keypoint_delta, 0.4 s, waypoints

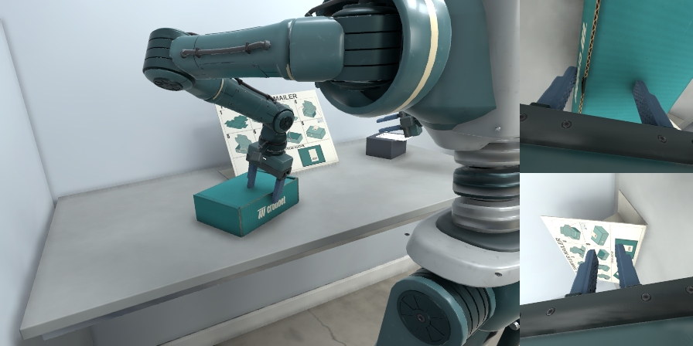R 410 272 1213, -77 27 58, 24 96 -13, 24. L -15 346 853, -22 95 20, -73 -30 61, 75. Base. Camera 421, -2 33 94, 100 7 0

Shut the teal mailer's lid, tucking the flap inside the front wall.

R589506504519481524512483525 L499503500505503496499498501 B500500500
